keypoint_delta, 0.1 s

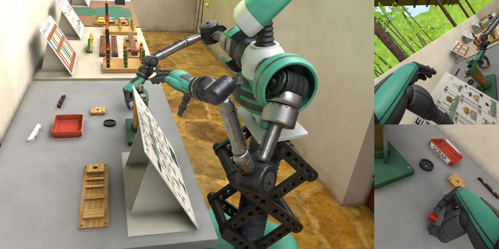R -195 702 1498, 8 99 -13, -83 0 -56, 15, tips 15 26 124, 15 67 125, 6 45 67, -10 41 60, -22 40 54. L -19 419 982, -40 80 45, 53 60 -59, 96, tips 15 12 123, 21 -106 124, 4 -106 125, -13 -107 122, -28 -104 102. Base. Camera 1536, 3 46 89, 100 -7 0

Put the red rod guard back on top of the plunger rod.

R500501500504499503496499498t500496501i500502500m500499504r500499505l500499505 L500500500 B500500500
